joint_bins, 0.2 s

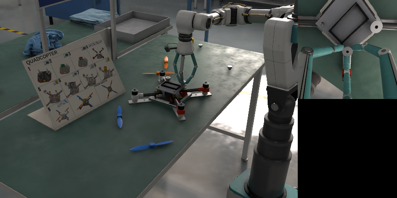R joints 84 8 -83 116 83 -99 168, 419 142 85, 0 0 -100, 48 -88 0, 18, tips 0 -16 199, 13 8 200, -14 7 199. Torso joints 299. Base. Camera -512 1300 817, 62 -62 -49, -71 -71 0

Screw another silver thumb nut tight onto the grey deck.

129 127 127 128 127 128 126 7 128 117 131 142 136 134 114 135 134 128 128 128 128
